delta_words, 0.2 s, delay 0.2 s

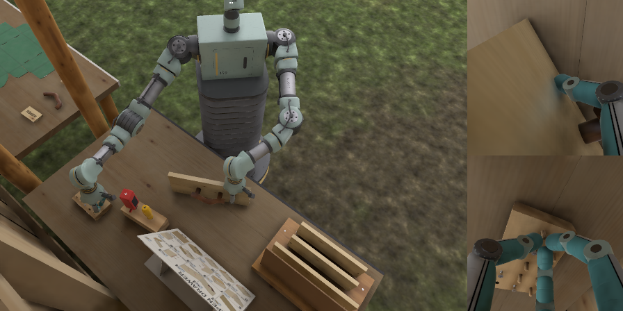R -545 1319 544, -8 99 -9, -68 -12 -72, 4, tips 0 -12 145, 8 5 144, -8 5 144. L 28 1321 603, -1 100 -1, -19 -1 -98, 11, tips 0 19 145, 4 -9 140, -5 -9 141. Base. Camera 2141, 2 86 52, 100 -2 0

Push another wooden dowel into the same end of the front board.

R down 16 near 1 tipaway 0 open 8t500497502i504502502m496502502 L right 1 down 17 away 3 tipaway 1 open 32t500457466i468526459m533525458 B500500500
